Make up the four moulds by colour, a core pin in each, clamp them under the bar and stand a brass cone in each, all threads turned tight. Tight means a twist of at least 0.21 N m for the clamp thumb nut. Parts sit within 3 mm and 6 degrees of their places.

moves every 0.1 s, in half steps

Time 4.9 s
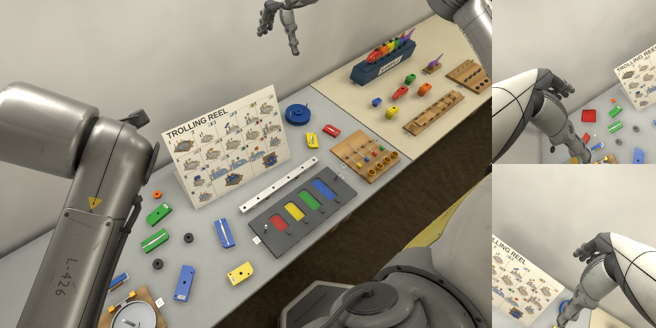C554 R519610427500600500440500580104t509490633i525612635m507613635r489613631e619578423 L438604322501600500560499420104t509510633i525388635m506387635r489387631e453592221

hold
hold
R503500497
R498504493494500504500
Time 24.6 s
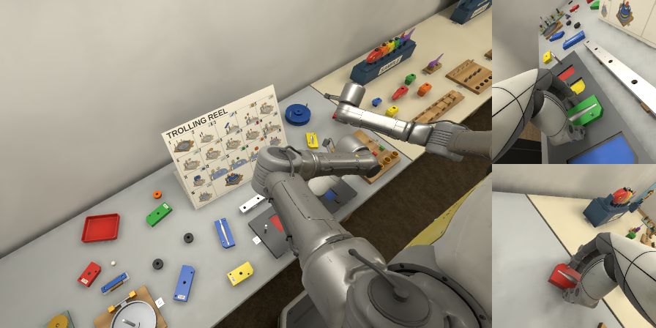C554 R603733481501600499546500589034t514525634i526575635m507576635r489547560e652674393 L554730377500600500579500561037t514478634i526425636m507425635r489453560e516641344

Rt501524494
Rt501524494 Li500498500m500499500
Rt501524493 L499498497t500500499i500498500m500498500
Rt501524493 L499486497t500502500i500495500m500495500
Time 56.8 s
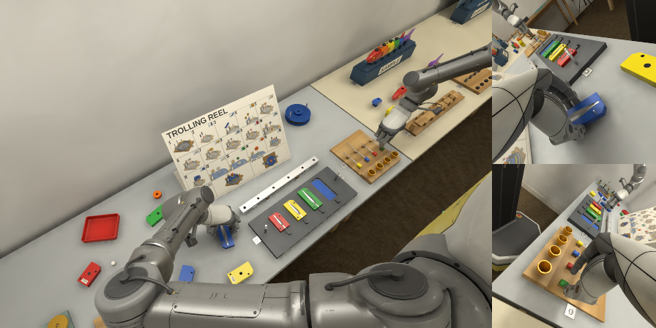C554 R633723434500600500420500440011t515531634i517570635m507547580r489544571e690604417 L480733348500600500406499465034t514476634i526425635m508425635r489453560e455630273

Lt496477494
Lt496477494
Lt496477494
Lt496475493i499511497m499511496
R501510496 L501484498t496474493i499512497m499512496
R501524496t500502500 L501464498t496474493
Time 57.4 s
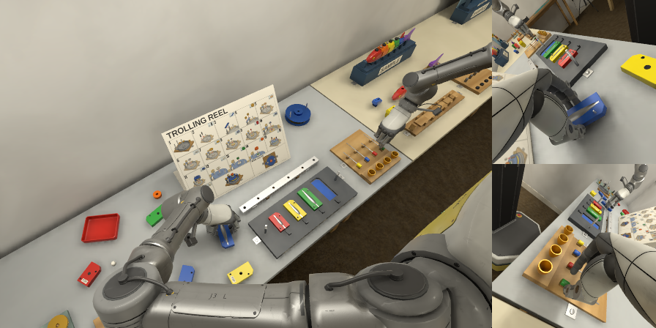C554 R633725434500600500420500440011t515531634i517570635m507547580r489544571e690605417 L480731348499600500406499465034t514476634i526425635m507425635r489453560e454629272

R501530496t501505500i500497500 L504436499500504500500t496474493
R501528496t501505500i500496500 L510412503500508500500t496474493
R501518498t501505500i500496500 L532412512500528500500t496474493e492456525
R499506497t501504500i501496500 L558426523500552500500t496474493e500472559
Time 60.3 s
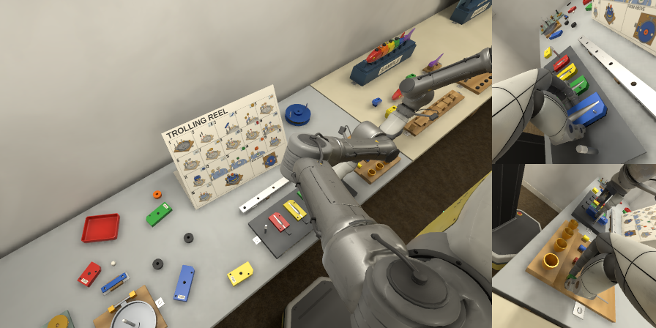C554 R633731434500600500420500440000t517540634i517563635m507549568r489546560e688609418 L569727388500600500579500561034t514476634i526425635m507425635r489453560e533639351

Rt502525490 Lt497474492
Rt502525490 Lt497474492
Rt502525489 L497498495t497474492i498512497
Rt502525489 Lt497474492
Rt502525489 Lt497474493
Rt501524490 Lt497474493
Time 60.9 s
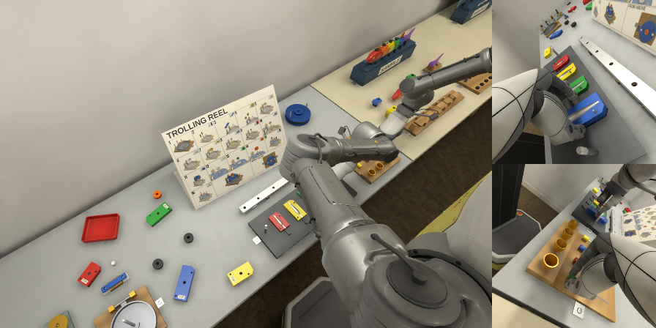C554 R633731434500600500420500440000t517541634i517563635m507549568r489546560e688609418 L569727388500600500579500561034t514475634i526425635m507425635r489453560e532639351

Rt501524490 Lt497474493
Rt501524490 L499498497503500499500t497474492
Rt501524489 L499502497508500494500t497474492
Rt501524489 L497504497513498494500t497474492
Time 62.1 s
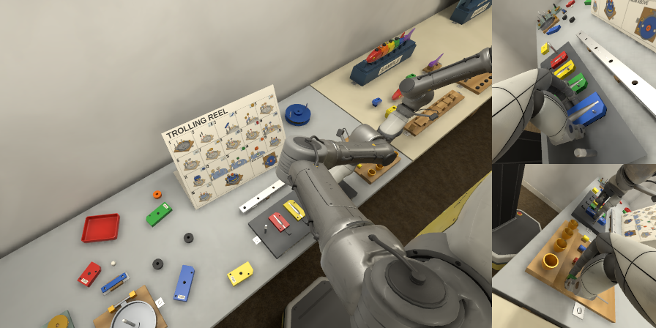C554 R633730434500600500420500440000t517540634i517563635m507549568r489546560e688609418 L569730388502600502579498562034t514476634i526425635m507425635r489453560e530640351

Rt501524490 Lt497474492
Rt501524490 Lt497474493
R499498497t501524490 Lt497474493
Rt501524490 Lt497474493
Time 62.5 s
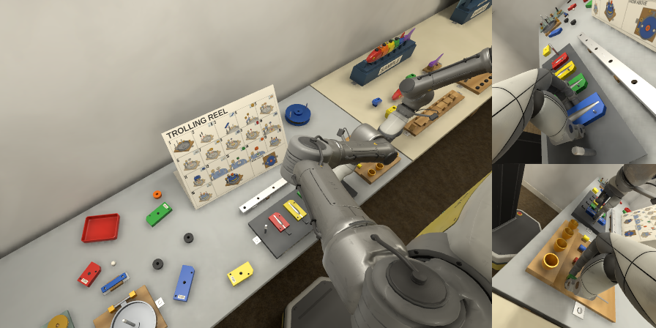C554 R633731434500600500420500440000t517540634i517563635m507549568r489546560e688609418 L569730388500600500579500562034t514476634i526425635m507425635r489453560e533640351

Rt501524490 Lt498484496i499507498m500507497
Rt501524490 L499500497501500498500t500497500i500501500m500501500
R499492497t501524490 Lt500501500i500499500m500499500
R499476497t501524490
R499452497t501524490 Li500498500m500499500
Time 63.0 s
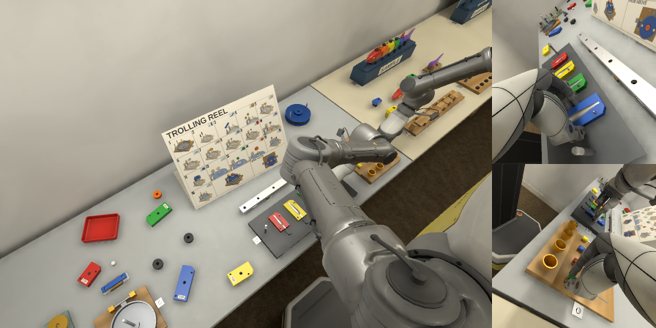C554 R633729434500600500420500440000t517540634i517563635m507549568r489546560e689608417 L569730388501600500579499562038t514478634i526425635m507424635r489453560e533640351

R499426496t501524490e517448493 L499498496t500500499m500498500e504504499
R496408492t501524490e521436488 L499490496t500503499i500495500m500495500e503496503
R485404482t501524490 L499474496i500495500m500495500
R467414464t501524490 L496452494500496500500t500502500i500497500m500497500r500501502
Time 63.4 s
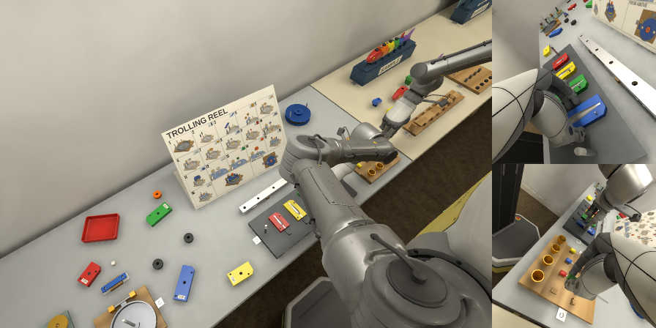C554 R632711433500600500420500440000t517540634i517563635m507549568r489546560e694595414 L569727388501600500579499562044t514480633i526420635m507420635r489453560e532639351

R445432442t501524490 L483426493500484500500r500502505
R426452428t501524490 L467420485500468500500t500502500i500497500m500498500r500503507
R417470419500498500500t501524490e474488515 L440436477500442500500t500501500r500502507e425464493
R412482415t501524490e460496525 L421462471498422499500t500501500r500501505e414478481
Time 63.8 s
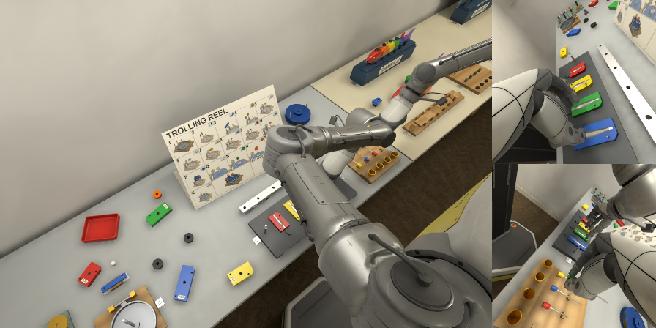C554 R618700419500600500421500439000t517540634i517563635m507549568r489546560e693589414 L562713385500600501561499579048t513482633i526417635m507417635r489456568e519631351

R412488415t501524490e453504529 L414482468498414499500t500500501r500500503
R412492413t501524490e448510532 L412494466498412499500r500500502
R415496412t501524490e437520534 L414500466498412499500
R414500409499498502500t501524490e437538534 L414500466498412499500
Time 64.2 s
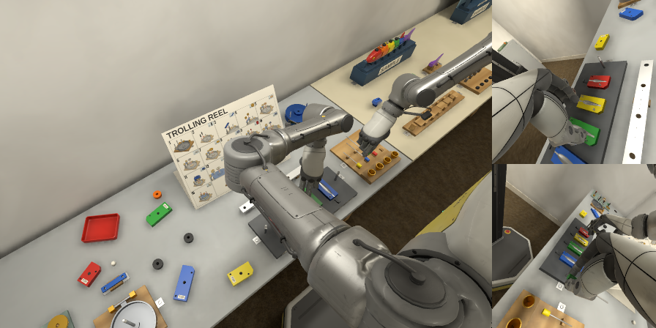C554 R599699401501600500421501439000t517540634i517563635m507549568r489546560e682590421 L543711379500600501501499600049t513482634i526416635m507417635r489457571e497631341

R414504409t500524490 L414498466499412497500
R413508411t500524490 L414500466499414497500
R412510413499500502500t500524490 L414500466500414500500
R414516414t500524490 L412500466500412500500e419498399
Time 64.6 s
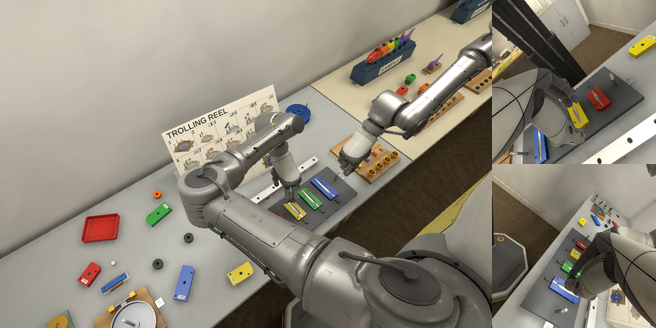C554 R580700383501600500422501438000t517540634i517563635m507549568r489546560e669606426 L525711372500600501440499580049t513482634i526416635m507417635r489457571e476633321

R417526417t500524490 L413500464501414498500e427494395
R428540429t500524490 L415500464501414498500e435494389
R451558451t500524490 L414498466501414498500e444494386
R473572472t500524490 L414498466501414498500e454494387
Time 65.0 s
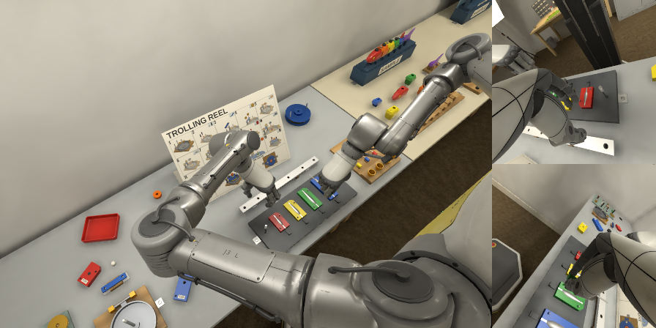C554 R564708368501600500422500437000t517540634i517563635m507549568r489546560e654627426 L506711366500600500404500527049t513482634i526416635m507417635r489457571e461631297

R491582489501500503500t500524490 L416498467500414500500e463488387
R501578498t500524490 L418500467500414500500e472484392
R504562499t500524490 L418500467500416500500e479480395
R504542501t500524490 L416498467502414501500e485478403
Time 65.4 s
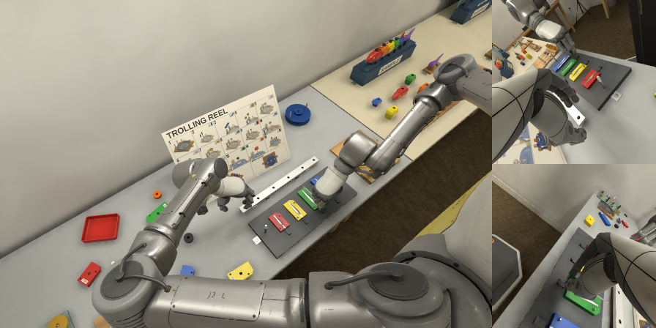C554 R563723367500600500422500437000t517540634i517563635m507549568r489546560e652639422 L487711359500600499407500463049t513482634i526416635m507417635r489457571e454627272

Rt500524490 L416498469502414501500
R502504501t500524490 L418500467502414501500
R502500501500500500500t500524490 L418500467502414501500
Rt500524490 L418500467502414501500
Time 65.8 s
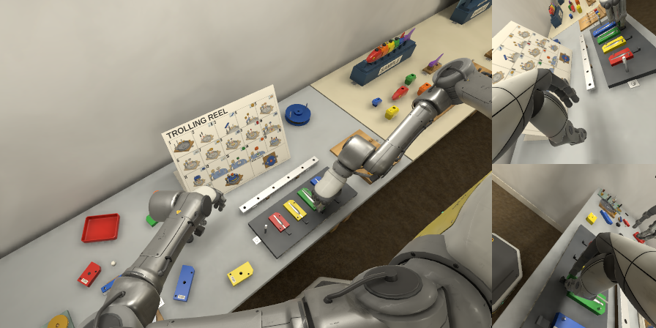C554 R563726367500600500422500437000t517540634i517563635m507549568r489546560e652641422 L469711352500600500449500414049t513482634i526416635m507417635r489457571e453622253

Rt500524490 L420500468502416501500
Rt500524490 L419500470502416501500
Rt500524490 L419502470499414502500
Rt500524490 L417502471499412502500
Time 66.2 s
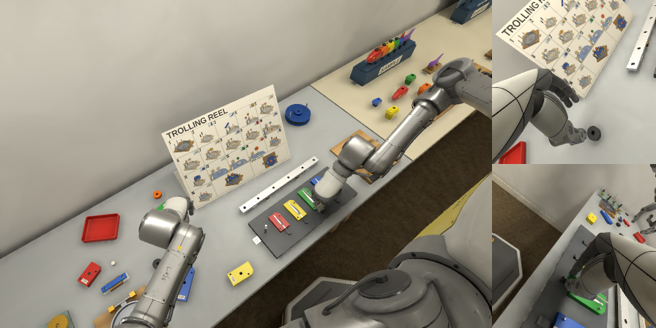C554 R563726367500600500422500437000t517540634i517563635m507549568r489546560e652640422 L451711345502600500510500400049t513482634i526416635m507417635r489457571e457629238

Rt500524490 L416502475501412504500
Rt500524490 L414502493501418504500
Rt500524490 L412500531499430504500
Rt500524491 L421502569499448502500
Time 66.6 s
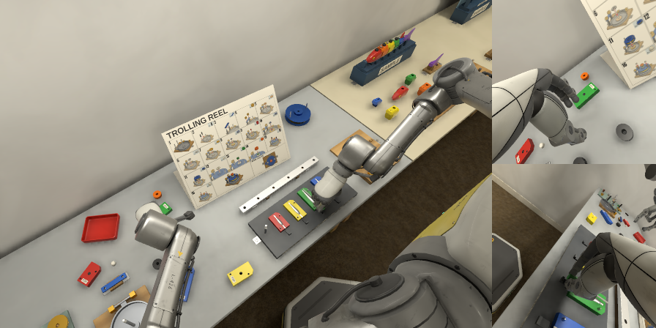C554 R563726367500600500422500437000t517540634i517563635m507549568r489546560e652640422 L431711345501600501564500423049t513482634i526416635m507417635r489457571e462642239

Rt500524491 L442510597499472502500
Rt500524490 L463524595499490504500
Rt500525490 L481548567
Rt500525490 L495564534
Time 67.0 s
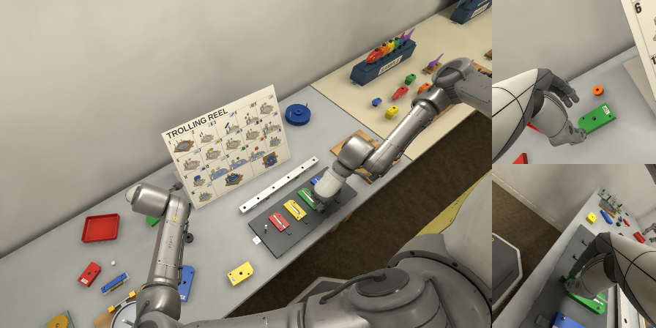C554 R563726367500600500422500437000t517540634i517562635m507549568r489546560e652641422 L421717363501600501574499432049t513482634i526416635m507417635r489457571e463651260

Rt500524490 L503558511e516530535
Rt500524490 L506542502
Rt500524490 L504520501
Rt500525490 L504506501
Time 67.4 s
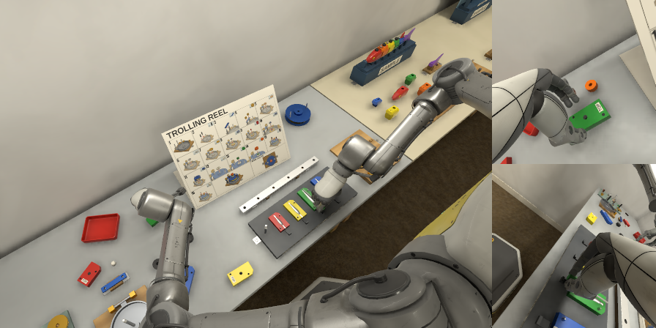C554 R563726367500600500422500437000t517540634i517562635m507549568r489546560e652641422 L421726364500600501573500432049t513482634i526416635m507417635r489457571e466655263

Rt500525490
Rt500524490
Rt500524490
Rt500524490
R504498499t500525490 L504498499
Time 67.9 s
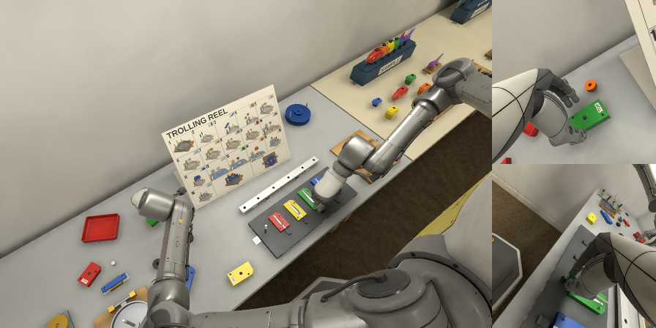C554 R563726367500600500422500437000t517540634i517562635m507549568r489546560e652641422 L421726364500600501573500432049t513482634i526416635m507417635r489457571e466655263

Rt500525490
Rt500524490 L504496501
Rt500524490
Rt500524490
Rt500525490 L503500499
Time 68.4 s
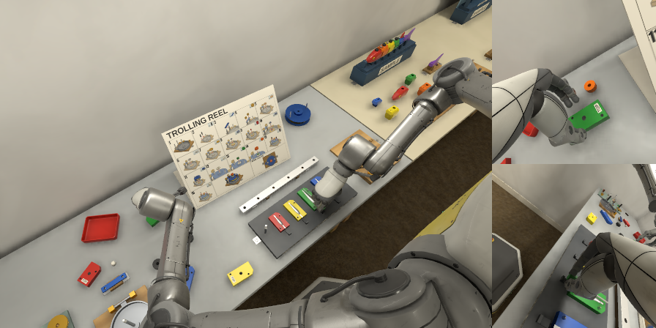C554 R563726367500600500422500437000t517540634i517562635m507549568r489546560e652640422 L422726365500600500573500432049t513482634i526416635m507417635r489457571e466655264

R501504498499496497500t500525490 L503510499498500499500
R499508497495490496500t500524490 L503522499t500499500m499501500
R498510499494492494500t500524490 L500528500t501495500i500504500m499504500
R499508502496498494500t500524490 L500530500m500505500
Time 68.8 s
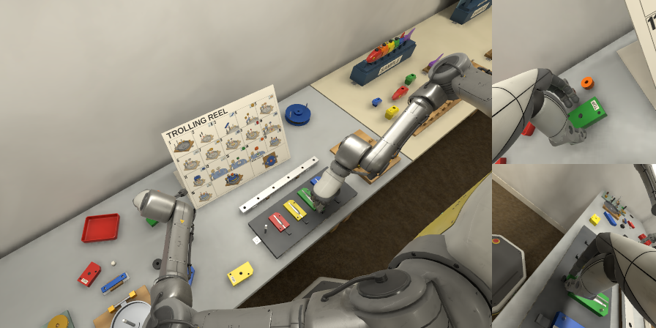C554 R563728367503600497425500434000t517540634i517562635m507549568r489546560e647637424 L422730365501600500573499432047t513481634i526417635m507418635r489457571e467657265

R502504501495504496500t500525490 L501520498t501495500i500504500m500504500
R503500499495510496500t500525490 Lt501496500i500504500m500504500
R503500499495512496500t500524490 Lt500501500i500504500m500504500
R503500499495512496500t500524490 Li500504500m500499500
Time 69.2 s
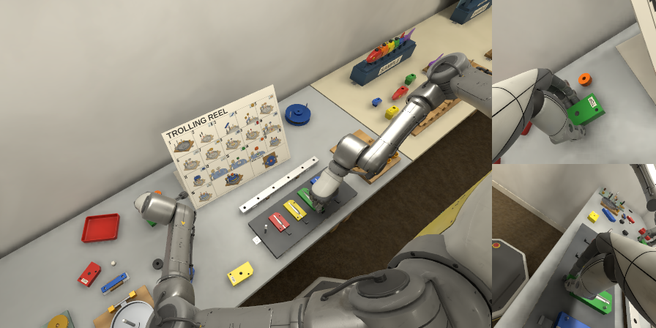C554 R563728367505600493421500438000t517540634i517562635m507549568r489546560e647638423 L421733365500600500573499432038t514477634i526422635m507423635r489457571e468658266

R503500499495512496500t500524490 Li500504501m500499500
R500500500497512497500t500525490 Li500504500
R503500499498506499500t500525490 Lt501491498i499502499m500505499r500500499
R503502497502496501500t500525490 Lt502480496i499506498m500510498r500500497
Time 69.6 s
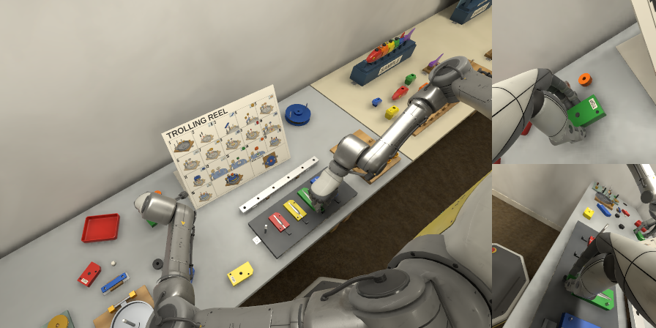C554 R563729367507599490417500444000t517540634i517562635m507549568r489546560e649640423 L421733365500600500573499432038t514478634i526425635m507423635r489457571e468658266

R503502499t500524490 Lt503471492i498511497m500513496
Rt500525490 Lt502474493i498513497r500500497
Rt500525490 Lt502474493i498514497m499513496r500500497
Rt500525490 Lt502474493r500500497
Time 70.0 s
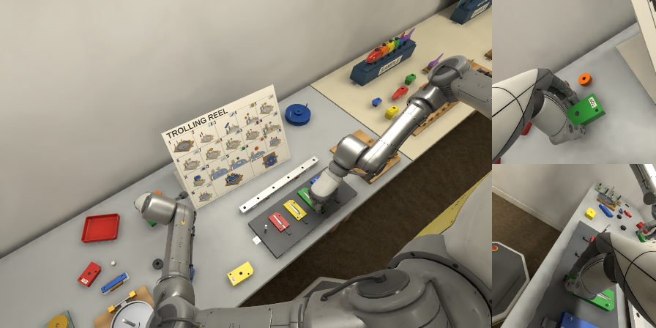C554 R563729367507599491418501442000t517540634i517562635m507549568r489546560e648639423 L421733365500600500573499432034t514475634i525425635m507424635r489457567e468658266

Rt499521491i504478490 Lt502474493r500500497
Rt499509497i501490497 Lt502473492r500499497
Rt500499500i500501500 Lt502473492r500499497
Lt502473492r500499497
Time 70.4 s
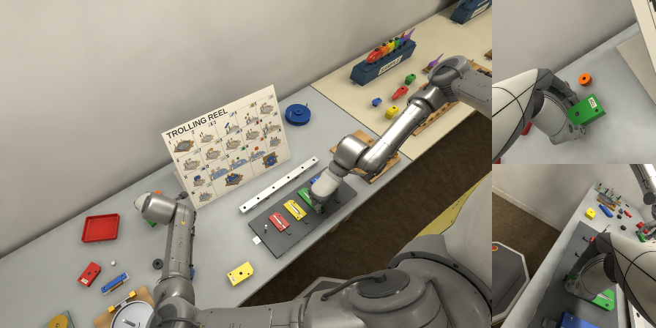C554 R563729367507599491418501442001t517539634i517563635m507549568r489546560e649639423 L421733365500600500573499432034t514476634i525425635m506425635r489456563e468658266

Ri500501500 Lt501474492i499513496
Rt500500499 Lt501474492m500513495r500499499
Rt500498500i500502500 Lt501474492r499498499
R501496498t499493500i500506500m500500502r500499502 Lt501474493
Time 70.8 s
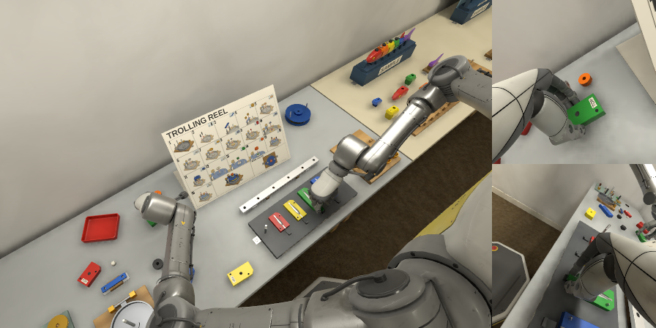C554 R563729367507599491418501442004t516537634i517565635m507549568r489546560e648639423 L421733365500600500573499432034t514476634i526425635m507425635r489454561e468658266

R503494499t499493500i499506500m500499505r500499506 Lt501474493
R503488499t499496500i499504500m500497506r500497507 Lt501473493
R503478499i499500500m500500505r500498507 Lt501473493
R503460499i500499500m500500505r500499505 Lt501473493
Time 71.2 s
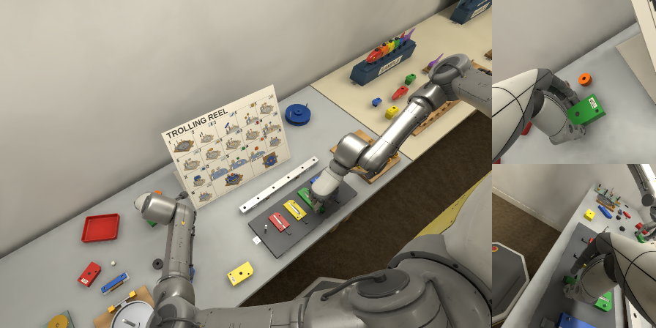C554 R563726367507599491418500442012t515531634i516571635m507547574r489543568e649638423 L421733365500600500573499432034t514476634i526426635m507425635r488453560e468658266

R503442499m499501504 Lt501473493
R503430499m499501503 Lt501473493
R503430497m500500502r500500501 Lt501473492
R503446499m500500502 Lt501473492
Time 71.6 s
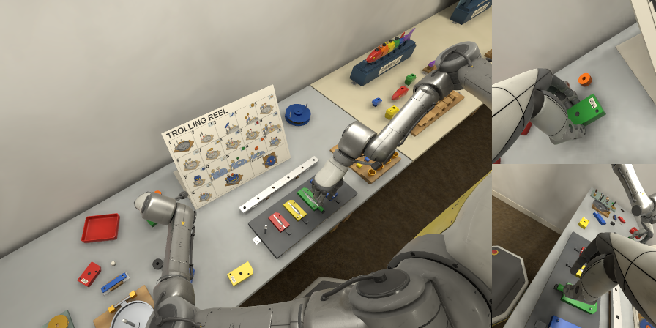C554 R563713367507599491418501442012t515531634i517570636m507548578r489543571e650629426 L421733365500600500573499432034t514476634i526426635m507425635r488453560e468658266

R501464498m500500502 Lt501473492
R503482499m500500502 Lt501473492
Lt501473493
R503498499 Lt501473493
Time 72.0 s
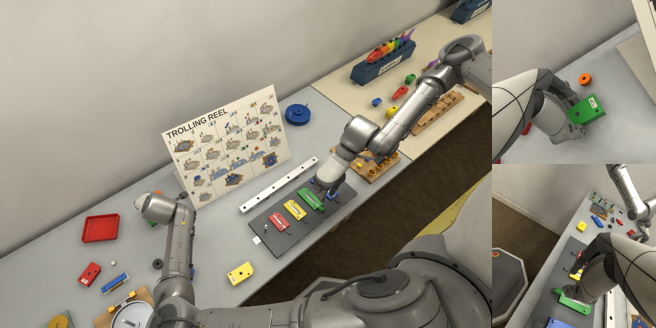C554 R563708367507599491418501442011t515531634i517570635m507547580r489543571e650626427 L421733365500600500573499432034t514476634i526426635m507425635r488453560e468658266

Lt501473492
Lt501473492
Re504514495 Lt501473492
R501498498e519536487 Lt500473492
R501498498499500502500e525550481 Lt500473492
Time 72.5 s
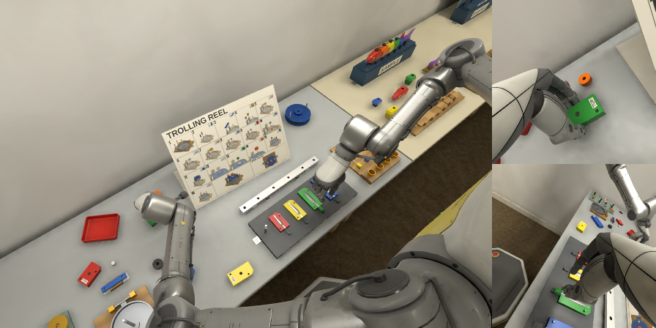C554 R563708367507599491418501442011t515531634i517570635m507547580r489543571e652630426 L421733365500600500573499432034t514476634i526426635m507425635r488453560e468658266

Re528556478 Lt500473492i499512497
Re526560472 Lt500473492
Re518546476 Lt500473492
R503500499 Lt500473492
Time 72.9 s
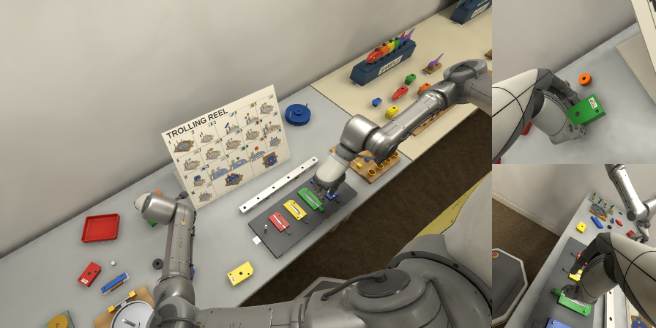C554 R563708367507599491418500442011t515531634i517570635m507547580r489543571e658641421 L421733365500600500573499432034t514476634i526425635m507425635r488453560e468658266

Lt500473492
Lt500473492
Lt500473492
Lt500473492
R511498506 L503484499t500474493
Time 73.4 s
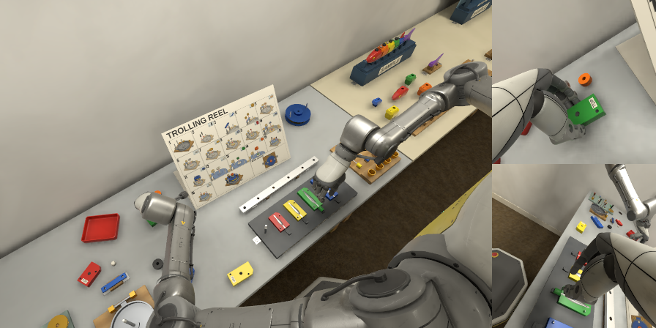C554 R563708367506599491418500442011t515531634i517570635m507547580r489543571e659642420 L421733365500600499573499432034t514476634i526426635m507425635r488453560e468658266

R523500520 L503466499t500475493m499512496
R545502544504498501500 L504440495t500475493i498511497
R567502568505498504500 L507412492t500475493
R583504583505498504500 L514406471t500476493
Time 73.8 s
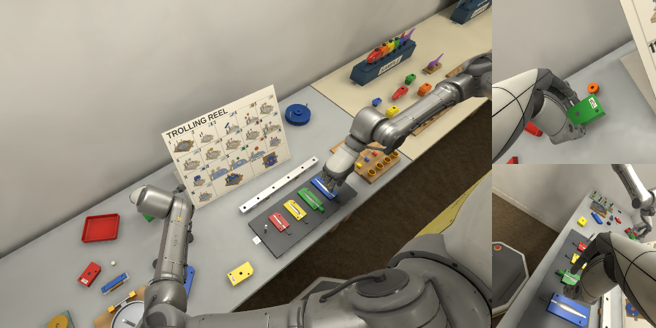C554 R573709379505600493419500441011t515531634i517570635m507547580r489543571e668634421 L422719363500600500573500432034t514476634i526425635m507425635r488453560e465653262

R589504589505498504500 L523420440t500476493e476450431
R589504589505498504500 L536448415498504499500t500476493
R587504589505498504500 L550476403498508499500t500476493
R585506590506498502500 L577494424501518498500t499476493
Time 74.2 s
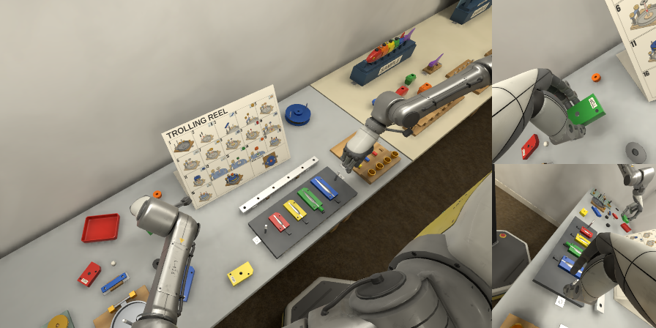C554 R592710398501600497420499440011t515531634i517570635m507547580r489543571e684617419 L431710346499600499570500429034t514476634i526425635m507425635r488453560e462645243

R585506590506498502500 L604498464501532498500t499476493
R570524575504498501500 L620500500499542497500t499476494
R549552549502498501500 L624500525499548497500t499476494
R526562525 L624500538499550497500t499476494e492502525
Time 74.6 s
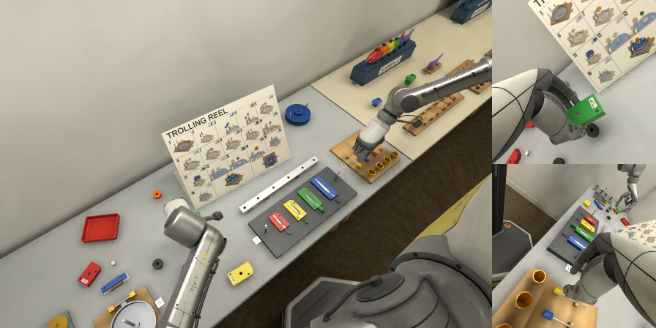C554 R605718412500600499420499439011t515531634i517570635m507547580r489543571e691613416 L456710347500600499545500411034t514476634i526425635m507425635r488453560e464644236

R510552507 L623498542501550498500t499476493e490504537
R501532498 L624498540501550498500t499476493m499511496
L624498538501550498500t499476493
R501500496502500501500 L624498538501550498500t499476494
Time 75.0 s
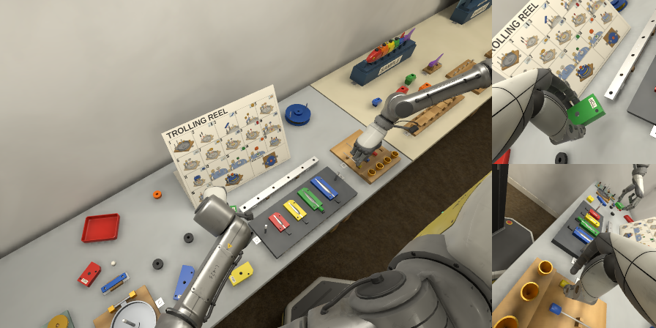C554 R606724413500600499421500439011t515531634i517570635m507547580r489543571e690618416 L482710355499600499510499401034t514476634i526425635m506425635r488453560e463646244

L624498540501550498500t499476494
L624498540501550498500t499476494
L624498540501550498500t499476493
L624498540501550498500t498476493m500511496e502506593
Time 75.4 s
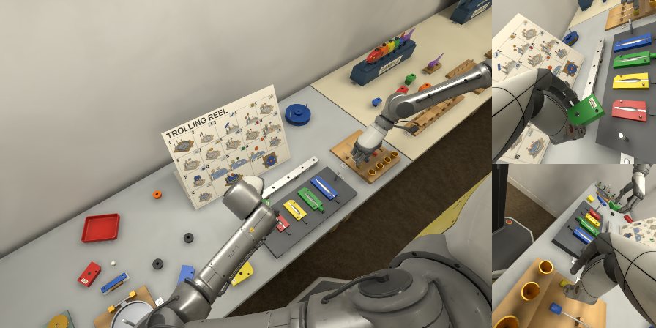C554 R606724413500600500421500439011t515531634i517570635m507547580r489543571e690618416 L508710364500600499474499404034t514476634i526425635m506425635r488453560e463650259

L624496540501550498500t498476493
R501498498 L624496540501550498500t498476494
L624498538501550498500t498476494
L624498538501550498500t498476494
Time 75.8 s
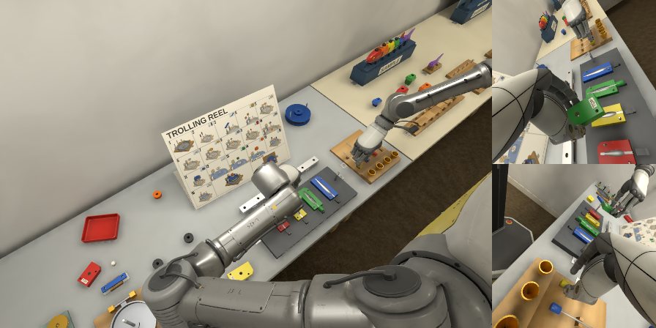C554 R606724413500600500421500439011t515531634i517570635m507547580r489543571e690617416 L535710372500600499440499420034t514476634i526425635m507425635r488453560e465651280

L620500538501548498500t498476493
L599518532501540498500t498476493
L567544519503528499500t498476493
L536556507503514499500t498476494
